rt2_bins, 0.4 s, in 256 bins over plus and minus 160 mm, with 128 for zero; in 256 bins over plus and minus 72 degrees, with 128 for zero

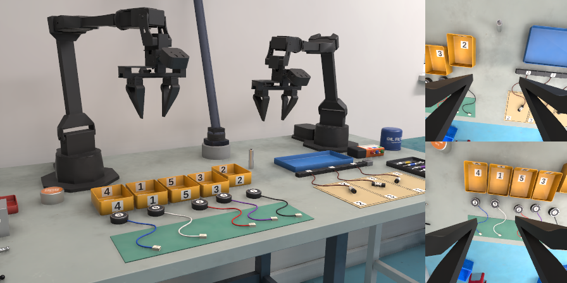R 365 -349 232, 2 -3 -100, -18 98 -3, 54. L 285 36 182, -2 -4 -100, -3 100 -4, 66. Camera 1235 -643 379, -87 44 -23, 45 89 1

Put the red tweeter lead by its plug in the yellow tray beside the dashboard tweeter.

0 176 174 87 128 128 168 58 128 182 130 127 128 129 0
